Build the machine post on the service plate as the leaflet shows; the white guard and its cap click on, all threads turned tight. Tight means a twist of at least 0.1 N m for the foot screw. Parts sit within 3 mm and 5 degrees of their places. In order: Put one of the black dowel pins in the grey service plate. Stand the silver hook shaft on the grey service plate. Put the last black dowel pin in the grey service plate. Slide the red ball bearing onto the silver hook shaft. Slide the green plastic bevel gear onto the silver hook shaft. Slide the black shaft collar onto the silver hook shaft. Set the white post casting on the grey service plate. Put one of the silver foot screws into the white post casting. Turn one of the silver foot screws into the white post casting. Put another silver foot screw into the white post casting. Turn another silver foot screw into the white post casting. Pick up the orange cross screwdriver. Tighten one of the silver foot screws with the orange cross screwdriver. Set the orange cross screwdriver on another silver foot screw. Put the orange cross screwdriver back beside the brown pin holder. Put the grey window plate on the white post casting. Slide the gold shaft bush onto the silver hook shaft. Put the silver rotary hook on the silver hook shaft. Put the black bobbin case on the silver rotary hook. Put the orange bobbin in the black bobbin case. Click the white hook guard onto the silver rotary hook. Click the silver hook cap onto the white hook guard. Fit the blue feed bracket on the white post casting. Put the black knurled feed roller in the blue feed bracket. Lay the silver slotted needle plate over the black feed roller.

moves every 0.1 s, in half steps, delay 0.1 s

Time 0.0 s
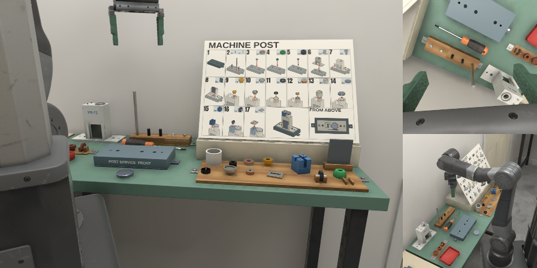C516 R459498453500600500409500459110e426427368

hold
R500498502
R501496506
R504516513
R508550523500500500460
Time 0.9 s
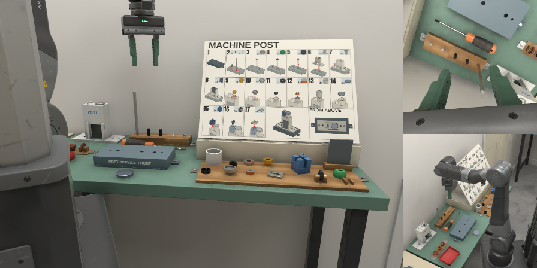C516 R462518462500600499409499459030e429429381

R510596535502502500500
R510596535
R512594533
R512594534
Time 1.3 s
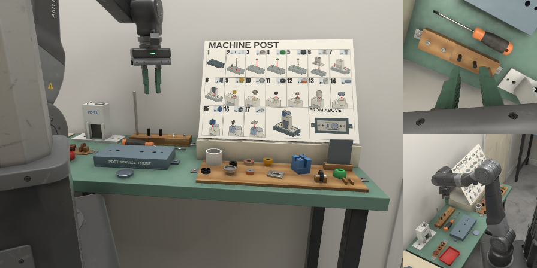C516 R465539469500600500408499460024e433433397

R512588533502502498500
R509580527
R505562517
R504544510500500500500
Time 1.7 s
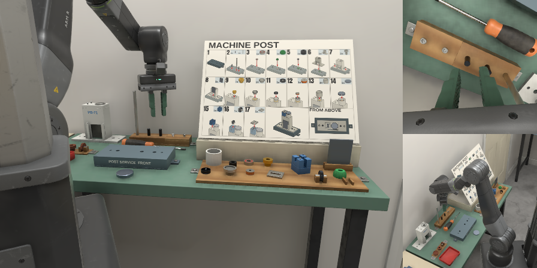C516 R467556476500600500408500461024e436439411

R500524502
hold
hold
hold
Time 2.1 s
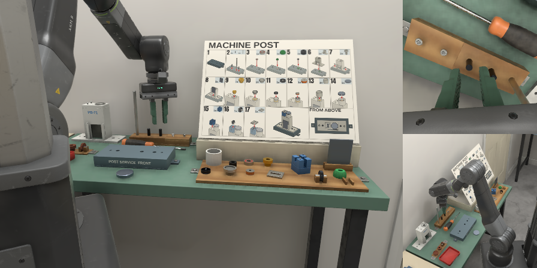C516 R467559476500600500408500461024e436440413

hold
hold
hold
R499496496
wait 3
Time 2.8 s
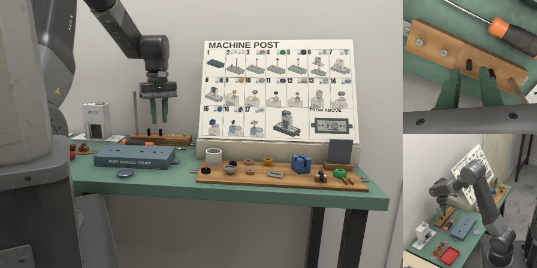C516 R467559476500600500408500461024e436440413

R498512500
R500526500
R500532500
R500530498
R498524498
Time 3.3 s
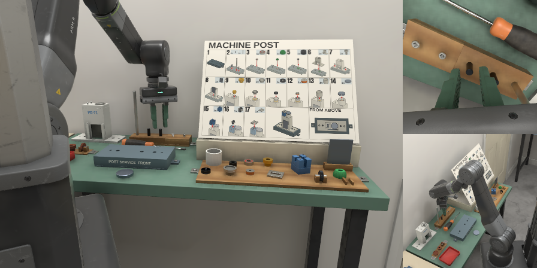C516 R467564476500600500408500461024e437442417

R500516498
R500506498
hold
hold
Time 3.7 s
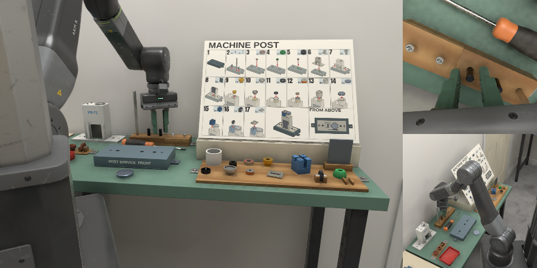C516 R467567476500600500408500461024e438443418

R498498498500500500476
hold
hold
hold
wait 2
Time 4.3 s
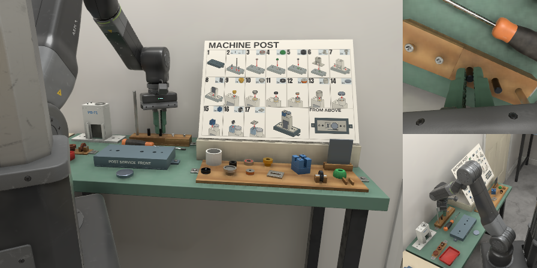C516 R467567476500600500408500461008e438443418

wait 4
R500484498
R499468494
R499450484
R500446465
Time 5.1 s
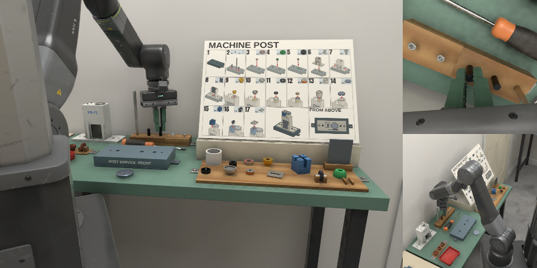C516 R467563476500600500408500461009e437440414

R502458431
R505478400
R505490384
R505496384
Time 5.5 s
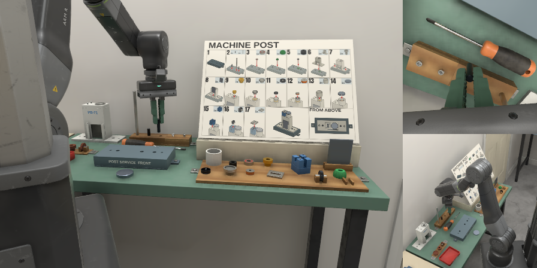C516 R468556460500600500408500461008e435433398

R504498392
R504500404
R502506431
R501510457
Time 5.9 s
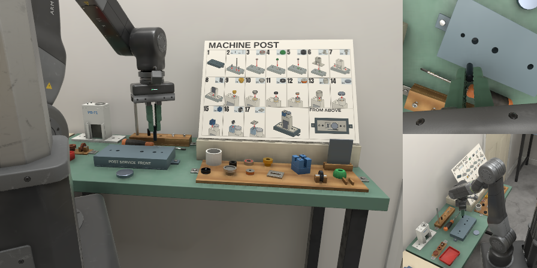C516 R469556438500600500408500461008e433430385

R499506480
hold
hold
hold
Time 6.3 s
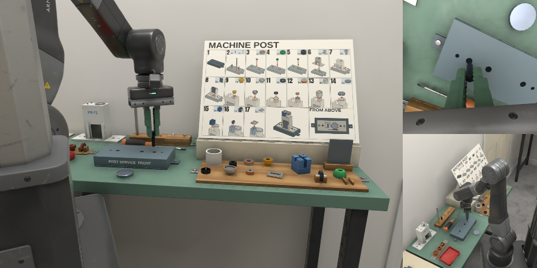C516 R469557434500600500408500461008e433430384

hold
R500500500
R500502502
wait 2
R498498498
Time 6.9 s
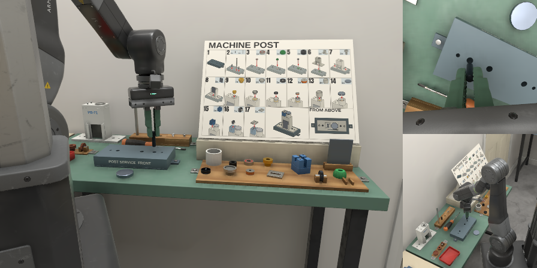C516 R469558435500600500408500461008e433430385

hold
hold
R500504500498500500500
R500508500496500499500
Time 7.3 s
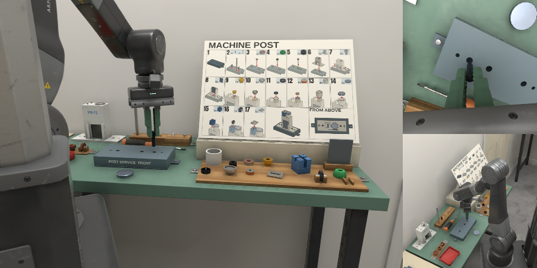C516 R469557435500600500408500461008e434430385

R498510498496500499500
R498510498496500499500
R500510498496500499500
R500510498
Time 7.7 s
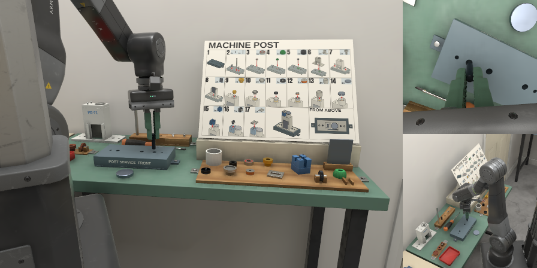C516 R469560435501600496408499461008e434431389

R498510498
R498510498500500498500
R500510500
R498510500
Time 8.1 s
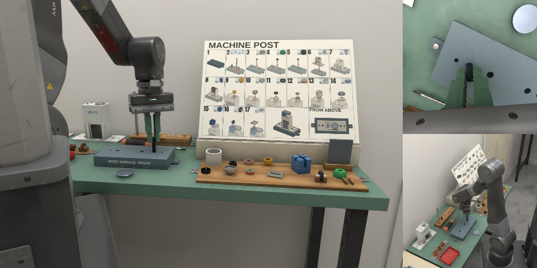C516 R469562434502600495408500461008e435431391

R498510498
R498510498
R498510498
R498510498
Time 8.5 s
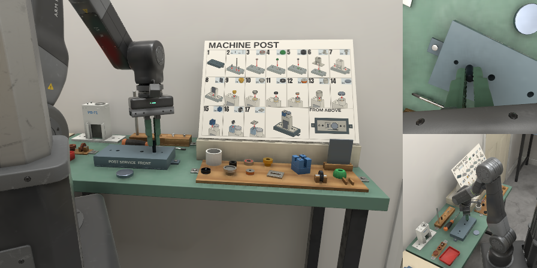C516 R469564434502600495408500461008e436432393

R498510498
R498510498
R498510498
R498510498
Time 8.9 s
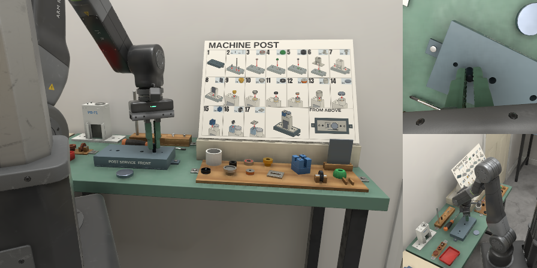C516 R469567434502600495408500461008e436433395

hold
hold
hold
R498500498500500502510
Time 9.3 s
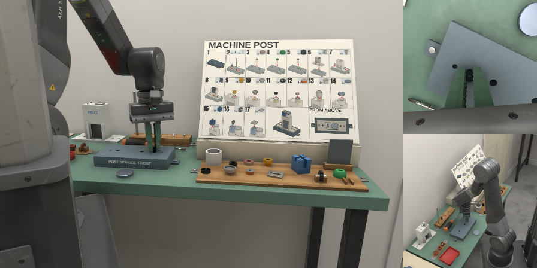C516 R469568434502600495408500461008e437433396

hold
hold
hold
hold
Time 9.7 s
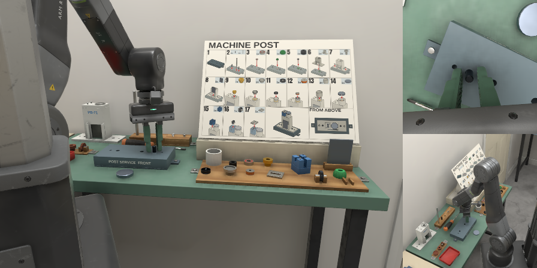C516 R469568434501600495408499461018e437433396

R500498500
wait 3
R500482500
R498464502
R490446514
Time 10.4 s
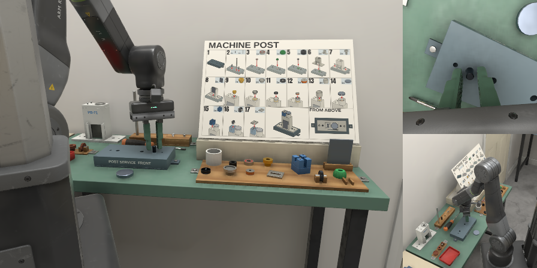C516 R469564435501600495408499461018e436432392

R481438532
R472436551502500500500
R467438567502500500510
R462440573502500502500
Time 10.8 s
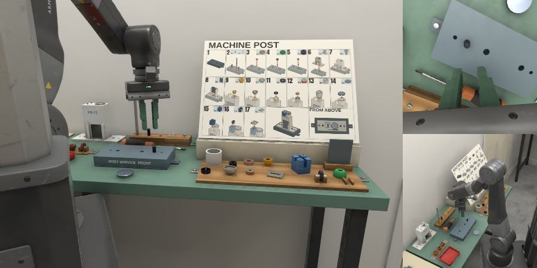C516 R464551445502600496408500461018e431430387

R460442576502500502500
R462442575504500501500
R462444573
R462444573502500502500
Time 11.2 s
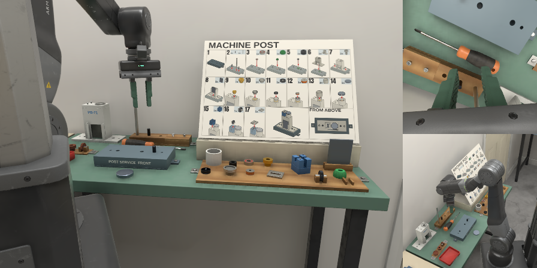C516 R456539461501600498408500461028e429430389

R462444573502500502500
R465450567
R471458556502500502500
R480480540
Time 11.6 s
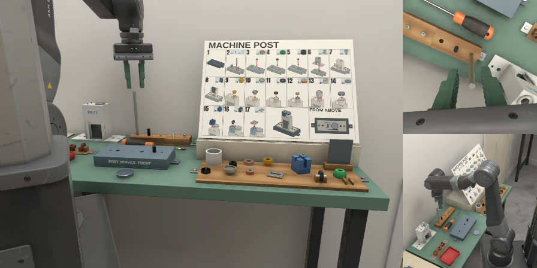C516 R449528476500600499408500461028e427432394

R488496522
R493504509502500500500
hold
hold
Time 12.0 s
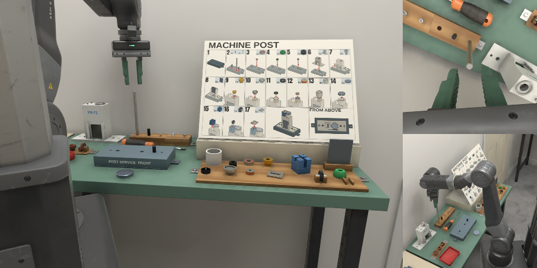C516 R447528479500600500408500461028e427432396

hold
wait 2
R499498496
hold
hold
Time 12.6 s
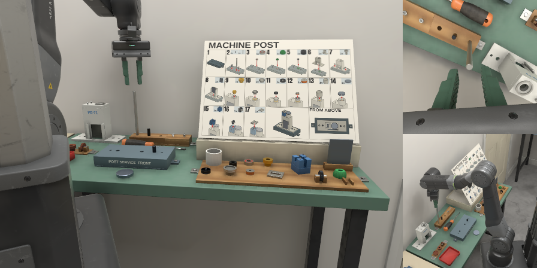C516 R447528479500600500408500461028e427432396

hold
R500520498
R501540496
R502554498
R500556498
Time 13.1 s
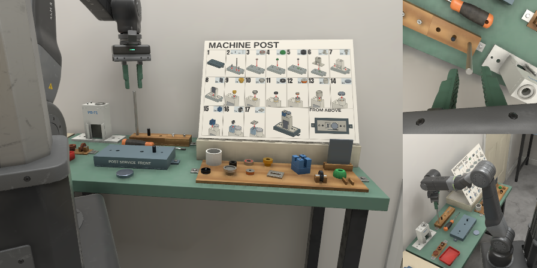C516 R448534478500600500408500461028e427433399

R498546498
R499528496
R500512498
hold
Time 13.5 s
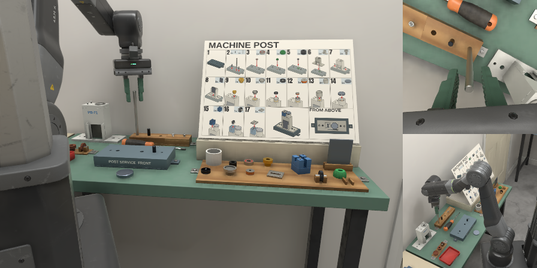C516 R448542478500600500408500461028e427435402

hold
R500498498500500500472
hold
hold
hold
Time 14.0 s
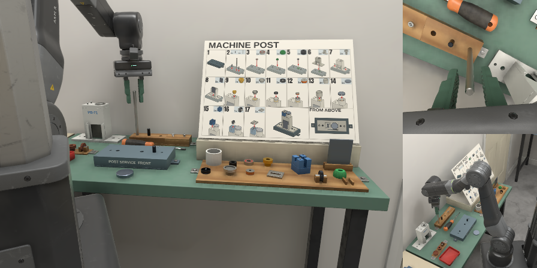C516 R448542478500600500408500461014e427435403

hold
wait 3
R498486498
R499470496
R501454492
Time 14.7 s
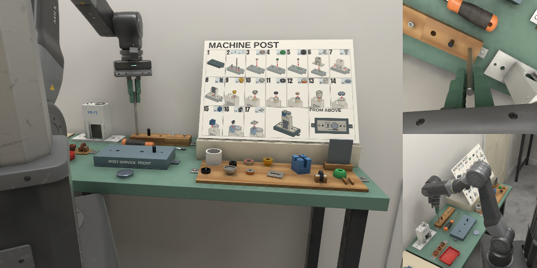C516 R448541479500600500408500461009e427434401

R505448481
R514456451
R523472421
R528486404
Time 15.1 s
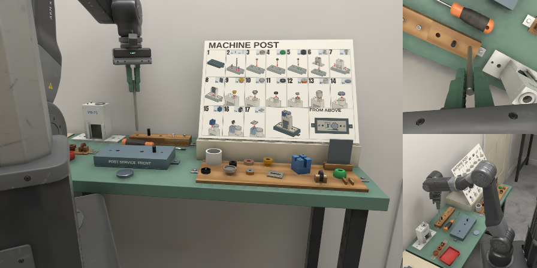C516 R450532472500600500408500461009e428430390

R528494400
R528498400
R528500402
R527500410
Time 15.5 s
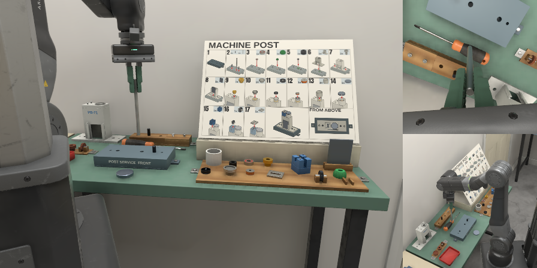C516 R456531451500600500408500461009e427428372

R523500423
R515504445
R506508466
R502506486
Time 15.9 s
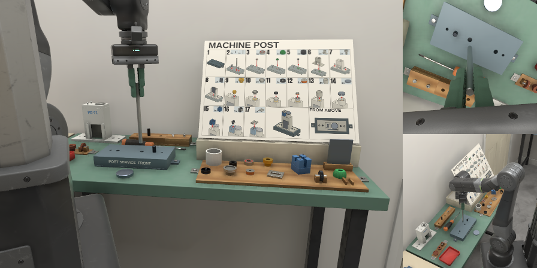C516 R460532436500600500408500461009e425427363

R502502498
hold
hold
hold
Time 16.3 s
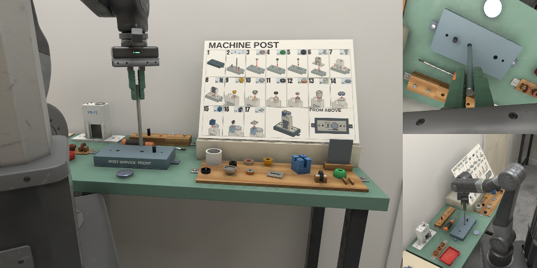C516 R460532435500600500408500461009e426427363

hold
hold
R498500502
hold
R498498500
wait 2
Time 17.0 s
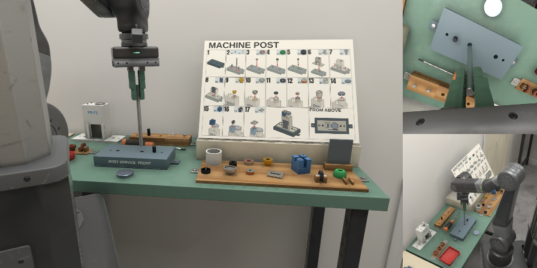C516 R460532435500600500408500461009e426427363

R500502500
R500506498
R500510498
R499510496
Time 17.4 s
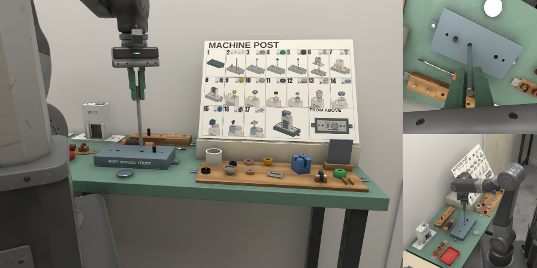C516 R460533435500600500408500461009e426427364

R500510498
R500510498
R500510500
R498510500
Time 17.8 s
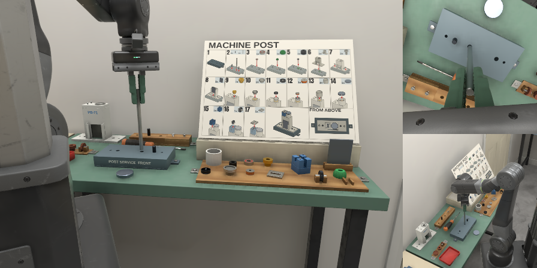C516 R461536435500600500408500461009e426427365

R498510500
R500510498
R500510498
R498510500
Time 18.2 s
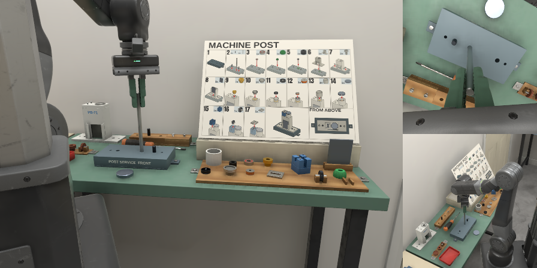C516 R461538435500600500408500461009e426427367

R498510500
R500510500
R500510500
R498510498
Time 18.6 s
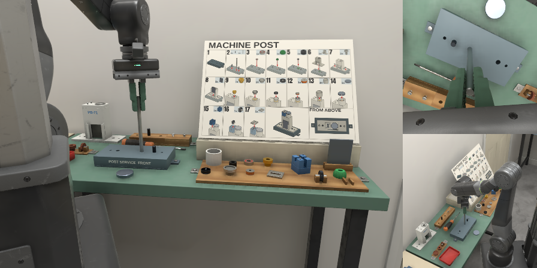C516 R461541435500600500408500461009e427427369

R498508498
R500508500
R500508500
hold
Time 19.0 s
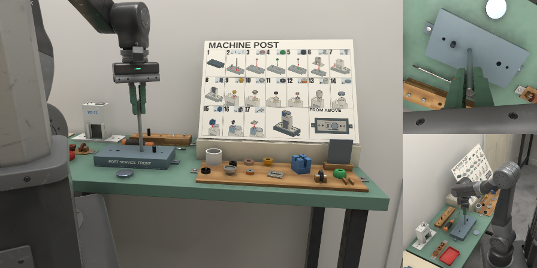C516 R461543435500600500408500461009e427427370

hold
R498500498500500500510
R498500498500500500509
hold
hold
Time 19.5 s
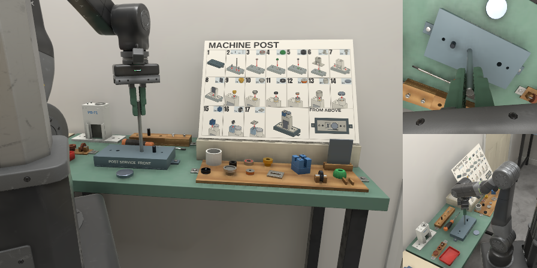C516 R460543435500600500408500461015e427427370

hold
R500500500
hold
hold
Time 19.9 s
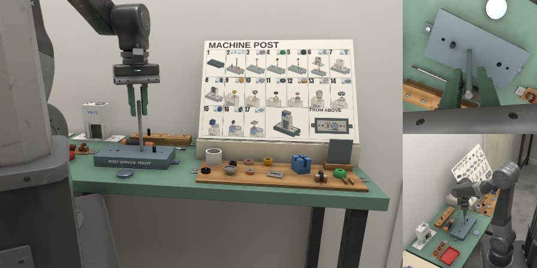C516 R461543435500600500408500461018e427427370

hold
hold
hold
hold
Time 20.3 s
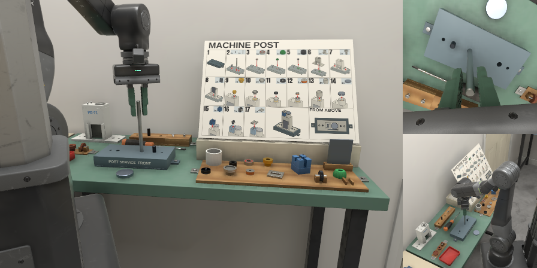C516 R461543435500600500408500461018e427427370

hold
hold
hold
hold
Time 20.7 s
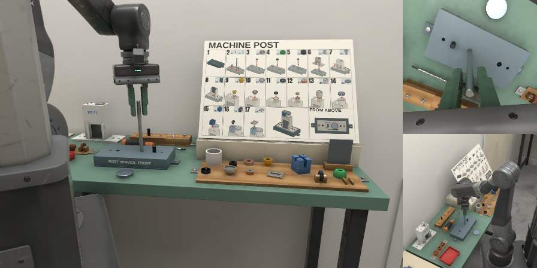C516 R461543435500600500408500461018e427427370

hold
hold
R498496500
R498482500
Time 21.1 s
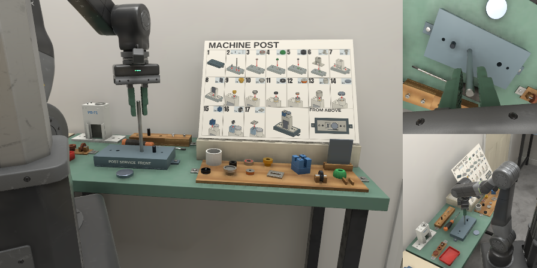C516 R460543435500600500408500461018e427427370

R500464500
R500440500
R499428506
R495450533
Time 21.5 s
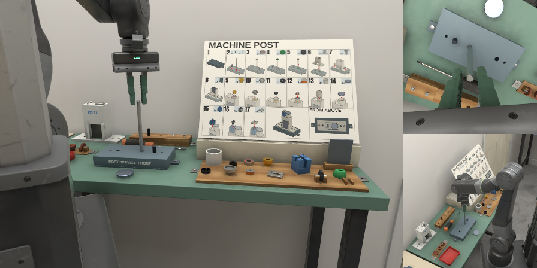C516 R461532436500600500408500461018e425427363

R493486564500500500506
R493526580
R494552582
R493564580
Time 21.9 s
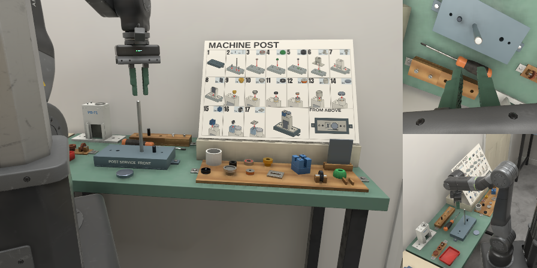C516 R459535451500600500408500461022e428428378

R493566580
R493564580
R491564579
R494560570
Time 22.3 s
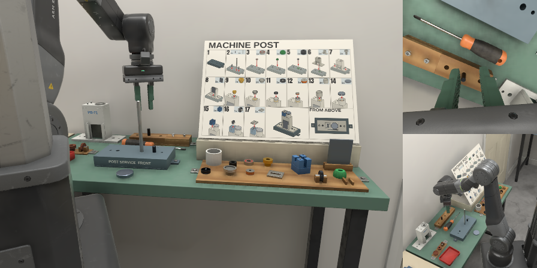C516 R458549468500600500408500461024e431434400

R496552558
R496540537
R497528519
R499514504
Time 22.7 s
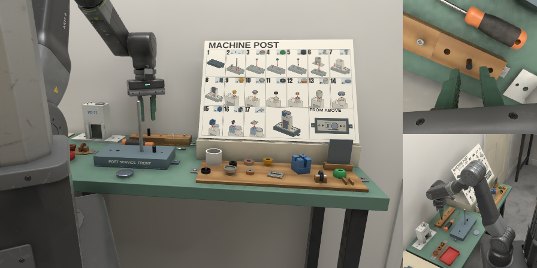C516 R458558477500600500408500461024e432439412

R498504500
hold
hold
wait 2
R499498496
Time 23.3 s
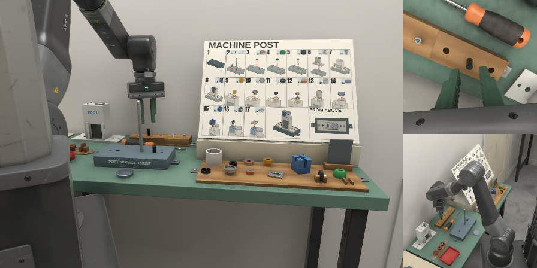C516 R457559478500600500408500461024e432439412

hold
R499498496
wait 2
R500498498
R500504498
R500518498
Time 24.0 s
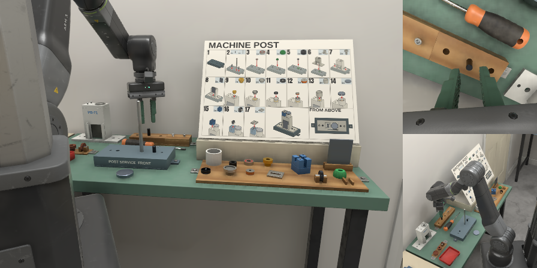C516 R458559477500600500408500461024e432439412

R500528498
R500532498
R500528498
R500520498
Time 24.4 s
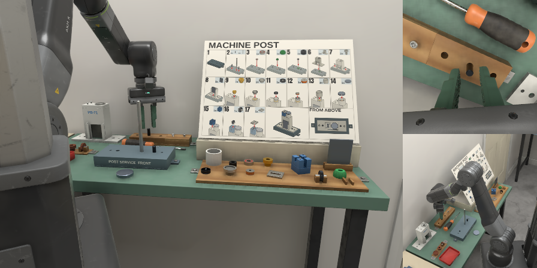C516 R458565477500600500408500461024e433442416

R500510498
R500504498
hold
hold
